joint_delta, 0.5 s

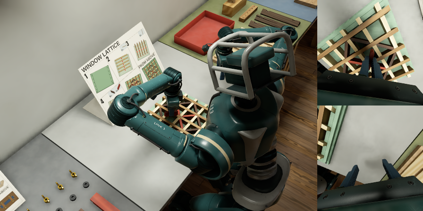R joints 129 86 -109 139 -73 101 13, 275 -309 101, 0 0 -100, 66 -75 0, 70. L joints 118 18 -105 117 -68 74 136, 328 17 76, 0 0 -100, 70 -72 0, 9. Torso joints 248. Base. Camera -211 802 1161, 41 -53 -74, -80 -60 -1

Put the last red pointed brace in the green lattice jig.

R500500500500500500500500 L478493477507467476513491 B500500500
